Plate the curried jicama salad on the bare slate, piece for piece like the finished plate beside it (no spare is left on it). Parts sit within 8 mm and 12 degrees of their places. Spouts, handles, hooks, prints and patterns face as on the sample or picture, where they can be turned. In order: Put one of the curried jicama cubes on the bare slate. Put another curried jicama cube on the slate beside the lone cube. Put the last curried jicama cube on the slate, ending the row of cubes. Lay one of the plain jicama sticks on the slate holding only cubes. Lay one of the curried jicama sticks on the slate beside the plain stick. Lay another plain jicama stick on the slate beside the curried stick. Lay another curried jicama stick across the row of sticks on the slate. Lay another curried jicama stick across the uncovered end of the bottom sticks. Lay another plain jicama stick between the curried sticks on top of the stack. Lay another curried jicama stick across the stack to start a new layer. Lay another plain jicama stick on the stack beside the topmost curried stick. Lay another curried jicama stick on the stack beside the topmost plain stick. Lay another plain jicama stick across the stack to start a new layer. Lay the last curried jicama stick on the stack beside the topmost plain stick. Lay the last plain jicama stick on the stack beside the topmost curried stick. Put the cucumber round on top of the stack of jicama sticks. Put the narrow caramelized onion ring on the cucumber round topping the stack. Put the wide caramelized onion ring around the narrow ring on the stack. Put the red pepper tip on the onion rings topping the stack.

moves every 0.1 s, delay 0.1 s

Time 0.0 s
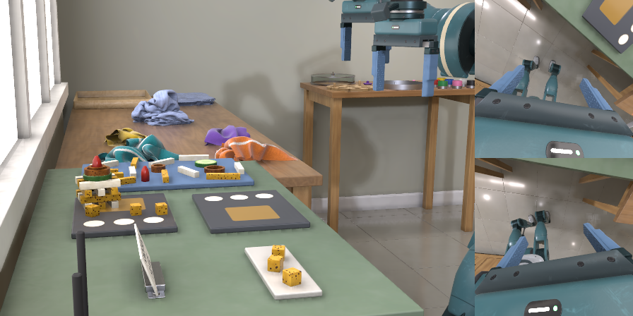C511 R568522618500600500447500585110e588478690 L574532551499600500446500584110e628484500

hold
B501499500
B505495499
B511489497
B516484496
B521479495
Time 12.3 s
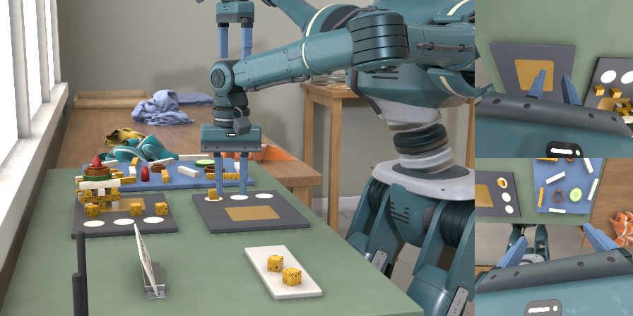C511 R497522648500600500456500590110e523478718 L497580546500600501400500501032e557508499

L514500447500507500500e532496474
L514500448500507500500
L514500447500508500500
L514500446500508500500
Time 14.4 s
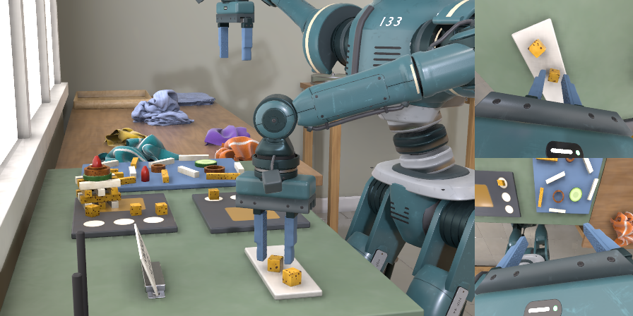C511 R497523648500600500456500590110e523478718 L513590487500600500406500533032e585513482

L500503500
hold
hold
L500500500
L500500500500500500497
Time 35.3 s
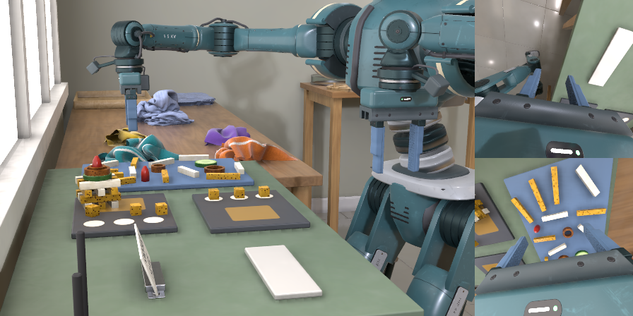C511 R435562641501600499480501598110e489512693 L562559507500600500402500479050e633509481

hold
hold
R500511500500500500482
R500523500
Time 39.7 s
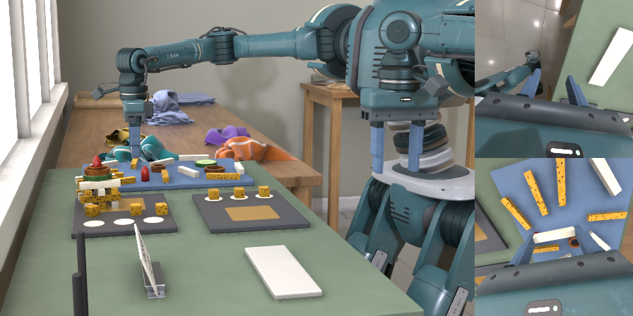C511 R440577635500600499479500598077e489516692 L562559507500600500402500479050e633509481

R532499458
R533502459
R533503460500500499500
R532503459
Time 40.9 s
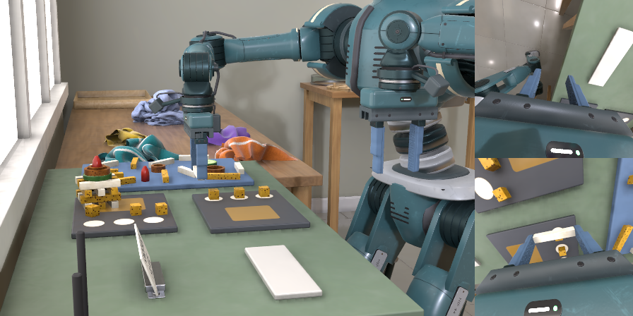C511 R482579581500600500480500598077e481519654 L562558507500600500402500479050e633508481

R532505459
R529506463
R525510469
R516511479
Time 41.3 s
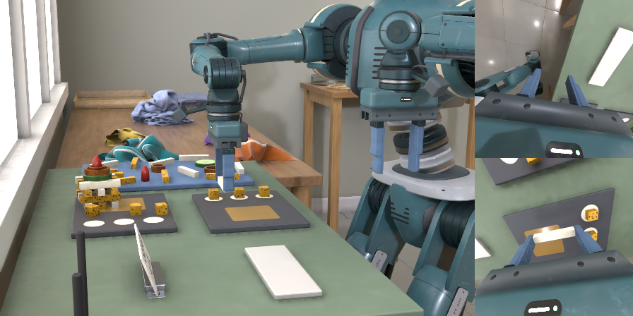C511 R495582565500600500480500598077e484521637 L562559507500600500402500479050e633509481

R509511488
R504508494
R502504498
hold
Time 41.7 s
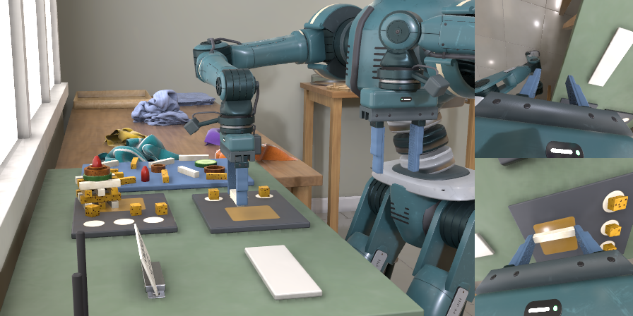C511 R499585560500600500480500598077e485523634 L562559507500600500402500479050e633509481

hold
hold
R501503502
R503507503
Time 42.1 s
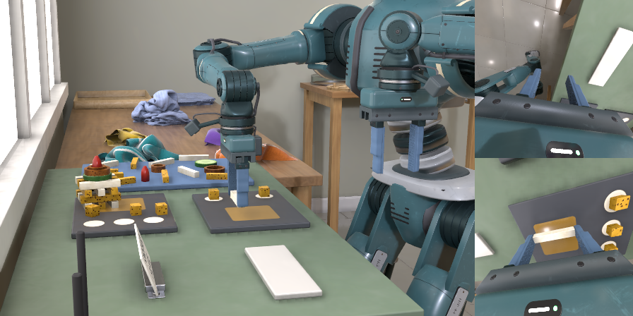C511 R499586560500600500480500598077e485524634 L562559507500600500402500479050e633509481

R502511502
R501513500
R500511500
R500507500
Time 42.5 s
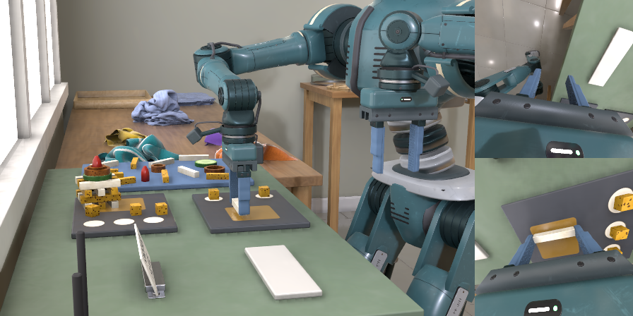C511 R500591561500600500480500598077e485526634 L562559507500600500402500479050e633509481

hold
hold
hold
R500500500500500499515
hold
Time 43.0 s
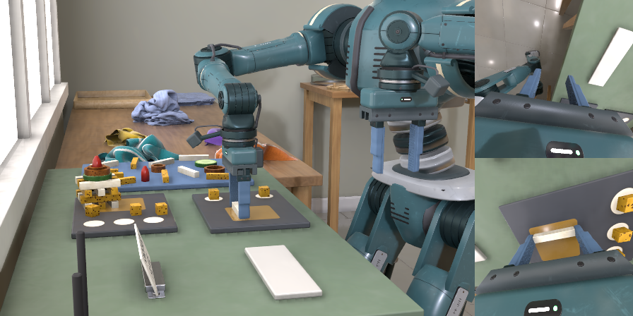C511 R499592561500600500480500598080e486526634 L562559507500600500402500479050e633509481

hold
hold
R500494500
R500484500
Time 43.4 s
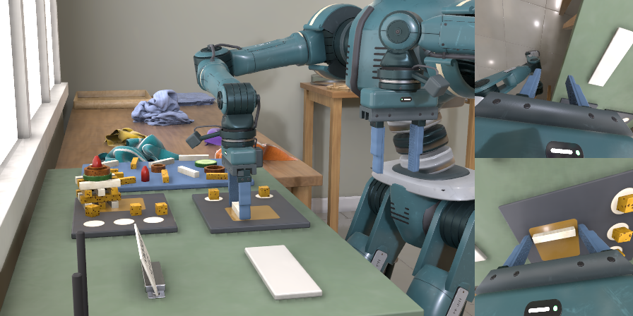C511 R499591561501600500480500598092e485526634 L562559507500600500402500479050e633509481

R495477508
R487476522500501500500
R480480533
R476487539500501500500
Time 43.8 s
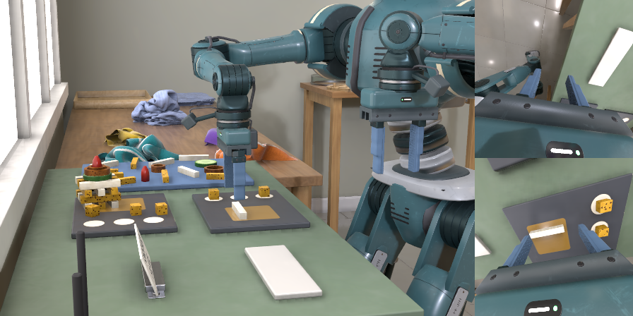C511 R495581569500600499481501598092e482521643 L562559507500600500402500479050e633509481

R475493541
R474495541
R475497541501501500500
R474497542
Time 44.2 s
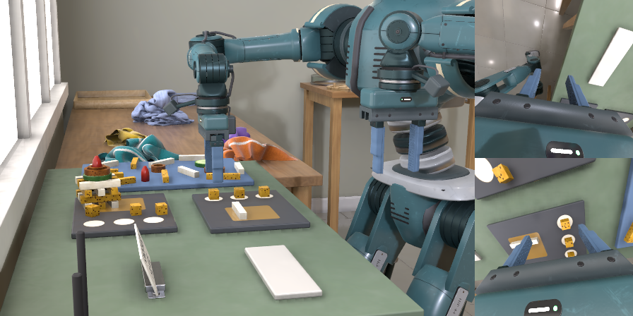C511 R484579586501600500482500598092e481519662 L562559507500600500402500479050e633509481

R474497542
R475497541500501501500
R475497541
R475497541
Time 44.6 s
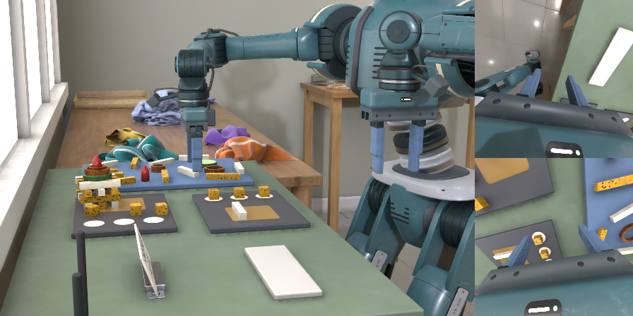C511 R473577604500600500483500599092e484518679 L562559507500600500402500479050e633509481

R474498542
R474499541500501500500
R475501540e512494527
R477503537500501500500e511496522
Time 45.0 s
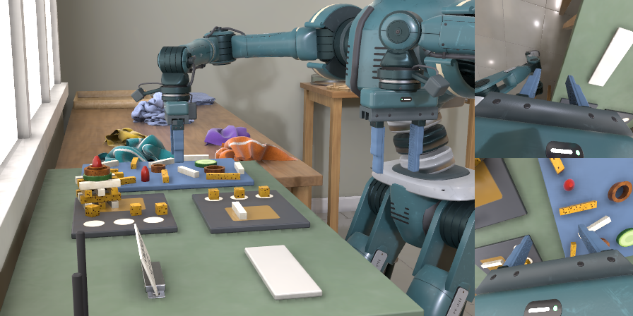C511 R462577622500600499484501599092e489516693 L562559507500600500402500479050e633509481

R482506529
R488509519501501500500
R493509510
R497506504
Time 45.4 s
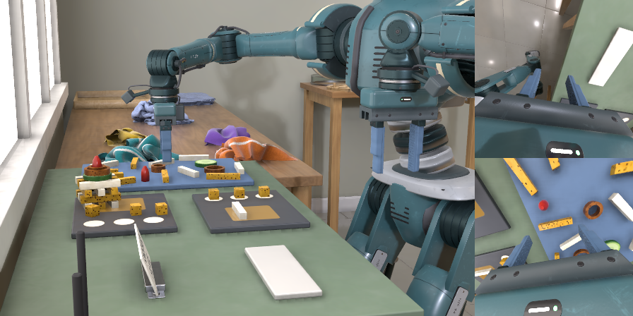C511 R456580632501600500485500599092e492517697 L562559507500600500402500479050e633509481

R500503501
hold
R500500499
hold
hold
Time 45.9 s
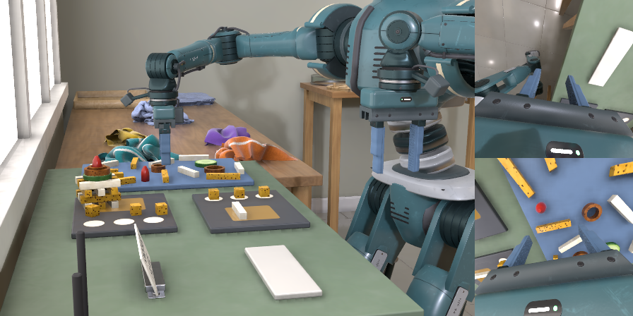C511 R456581632500600500485500599092e492517697 L562559507500600500402500479050e633509481

hold
R500509499
R499517499499499500500
R499521499
R500520500
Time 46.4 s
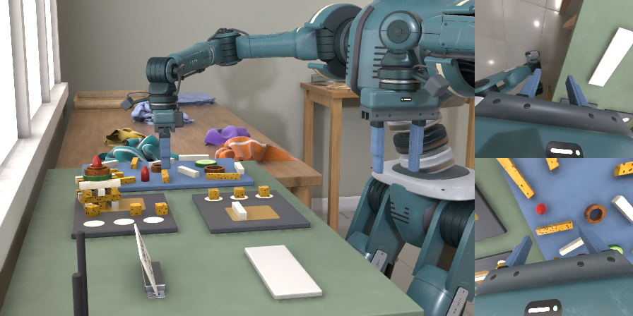C511 R456586631501600500484500599092e491519697 L562559507500600500402500479050e633509481

R500515500
R500508500
R500503500
hold
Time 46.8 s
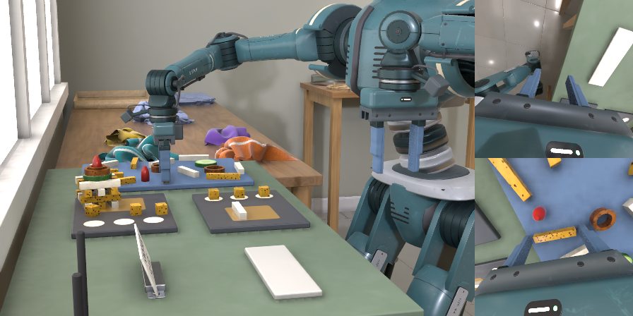C511 R456591631500600500484501599092e491521696 L562559507500600500402500479050e633509481

hold
hold
R500500500500500500497
hold
R500500500500500500497
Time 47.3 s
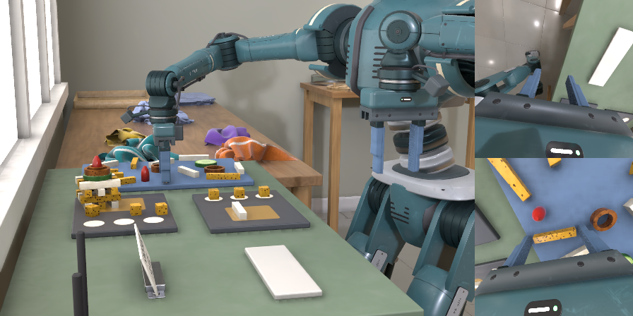C511 R456591631500600500484501599089e491521696 L562559507500600500402500479050e633509481

hold
R500500500500500500497
hold
R500500500500500500497
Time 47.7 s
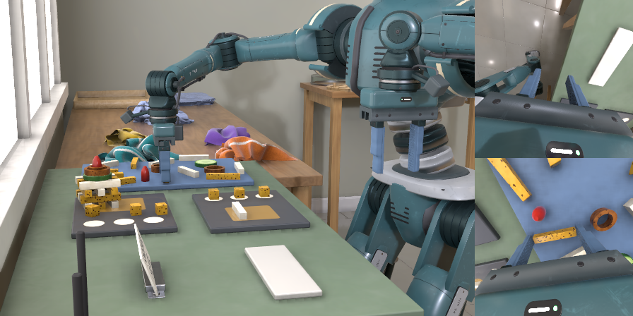C511 R456591631500600500484501599084e491521696 L562559507500600500402500479050e633509481

hold
R500500500500500500497
hold
hold
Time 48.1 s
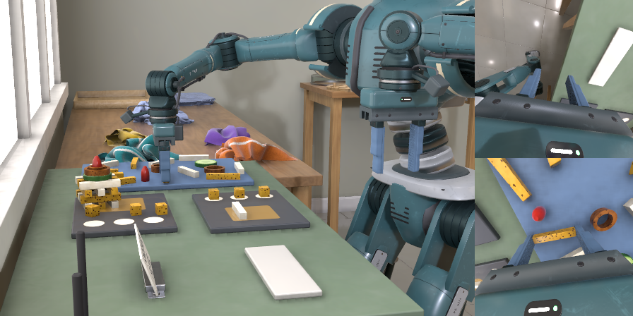C511 R456591631500600500484500599079e491521696 L562559507500600500402500479050e633509481

R500500500500500500497
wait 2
R500494500
R500482500
R502472499
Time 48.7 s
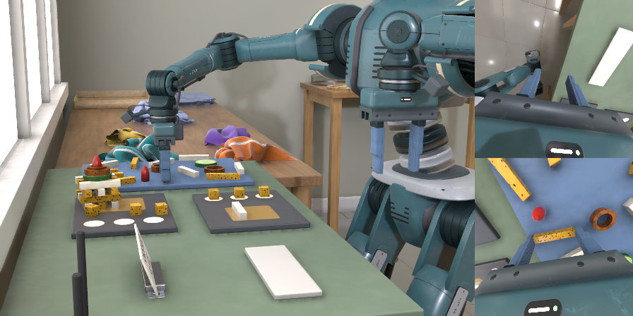C511 R456589631500600500484500599077e491520697 L562559507500600500402500479050e633509481

R504469495
R510475485
R520484472500499500500
R526492464e489497479
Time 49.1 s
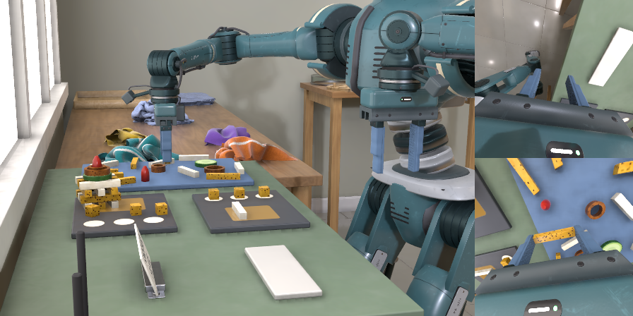C511 R459578627500600499484501599077e490517695 L562559507500600500402500479050e633509481

R528497461501499500500e487497473
R529501461
R529503461
R528502461499499500500
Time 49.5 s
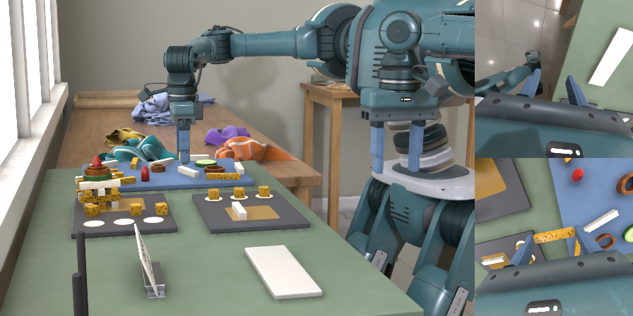C511 R471577610500600501483499599077e485517682 L562559507500600500402500479050e633509481

R528502461
R528503461
R528503461500499499500
R528503462
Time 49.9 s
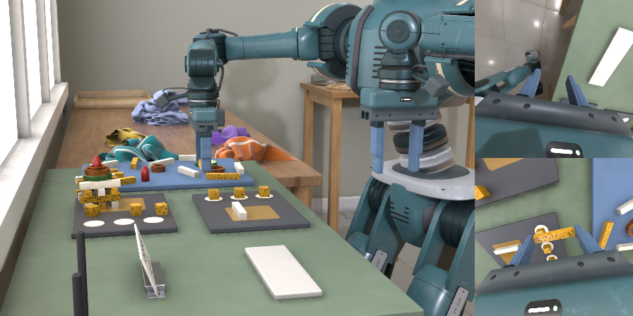C511 R483578593500600500482500598077e481519666 L562559507500600500402500479050e633509481

R528503462
R528504461
R528505461500499500500
R527507463
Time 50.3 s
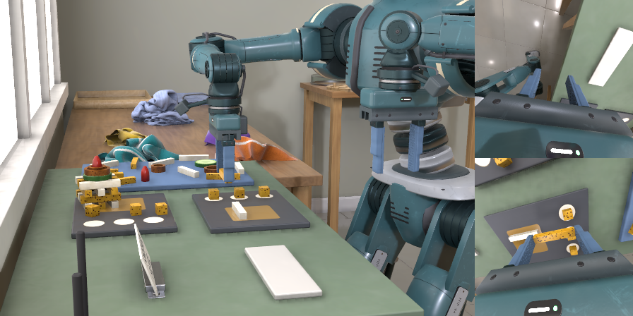C511 R495579576500600500481500598077e482521648 L562559507500600500402500479050e633509481

R525509466
R519511473
R512513483
R506511492499499500500
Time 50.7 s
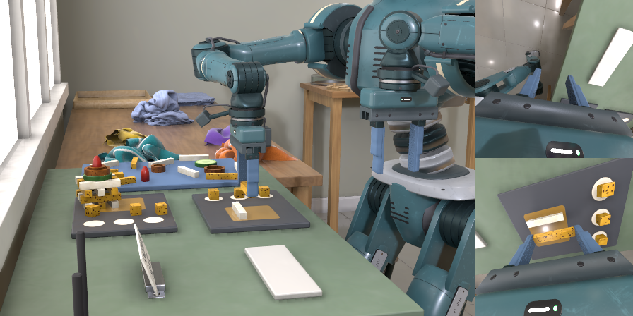C511 R505584563500600500480500598077e485524635 L562559507500600500402500479050e633509481

R502507497
hold
hold
hold
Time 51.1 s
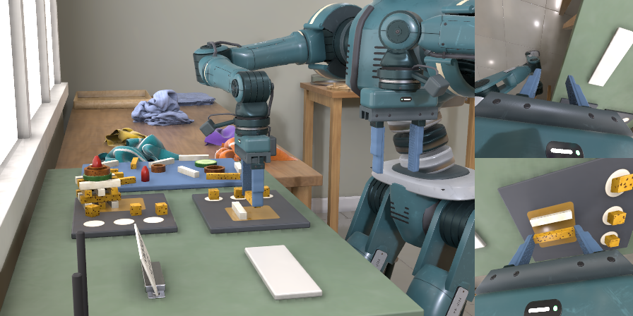C511 R506586562500600500479500598077e485525634 L562559507500600500402500479050e633509481

R499509500
R498517500500501500500
R499515500
R500507500
